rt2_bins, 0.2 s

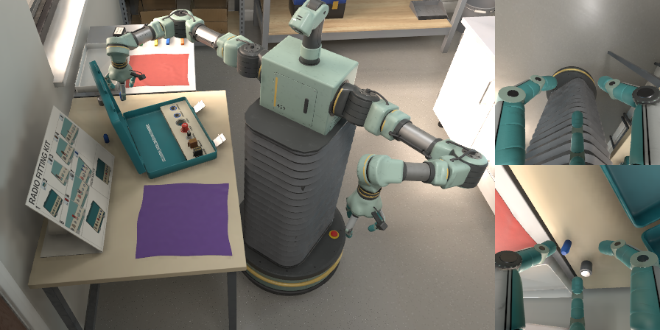R 250 -708 93, -8 -24 -97, 99 -16 -5, 66, tips 0 -41 147, 35 21 147, -36 20 147. L 353 385 174, 0 0 -100, 100 -10 0, 64, tips 0 40 147, 34 -20 147, -34 -20 147. Base. Camera 1180 569 1259, -56 -39 -73, -59 81 2

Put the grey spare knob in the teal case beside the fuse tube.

0 140 97 128 147 108 103 136 128 128 128 128 128 128 128 128 128 128 128 128 128 128 128 140 128 128 128 128 128 128 128 128 128 128 128 128
